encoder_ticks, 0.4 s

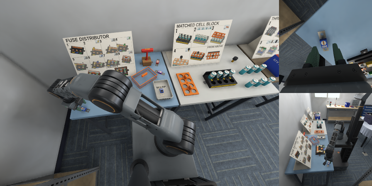R joints -66 47 76 0 58 -3, 287 507 54, 0 -1 -100, 93 -36 0, 41. Torso joints 498. Base. Head -4 60. Camera 6 162 649, 50 -3 -87, -7 -100 0
1298,2579,2909,2046,2709,2016,41,498,0,0,2048,2004,2731

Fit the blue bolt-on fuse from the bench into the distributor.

1293,2594,2914,2046,2689,2015,34,498,0,0,2048,2005,2730
